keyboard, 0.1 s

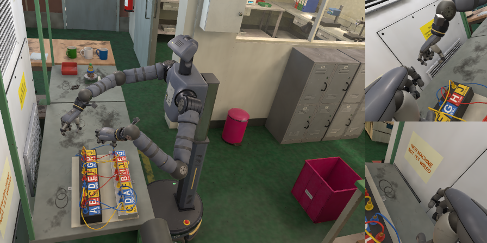R -453 1037 1306, 4 97 -22, -62 -15 -77, 36, tips 15 12 111, 15 81 112, 6 44 74, -10 41 65, -21 39 60. L -255 983 1209, -26 93 26, 91 33 -25, 35, tips 15 -13 111, 15 -81 112, 7 -43 75, -10 -40 66, -21 -39 60. Base. Camera 1237, 8 55 83, 99 -14 0

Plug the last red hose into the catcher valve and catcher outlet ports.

R> a14 r18 w2 k2 e1 j2 x1
